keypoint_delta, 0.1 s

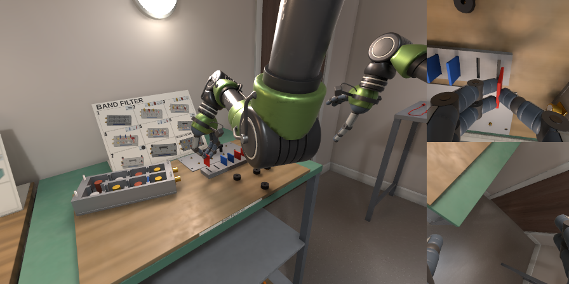R 404 218 674, -20 74 65, 20 -62 76, 126, tips 0 -75 146, 12 74 147, -12 74 147. L -43 309 642, -2 99 16, -83 7 -55, 0, tips 0 8 144, 12 -7 146, -12 -7 146. Base. Camera 404, -2 38 92, 100 6 0

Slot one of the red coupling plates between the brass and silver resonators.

R500500500500500500500500500i500500500m500500500 L456475478500499505501499504t500481490i500516492m500516492
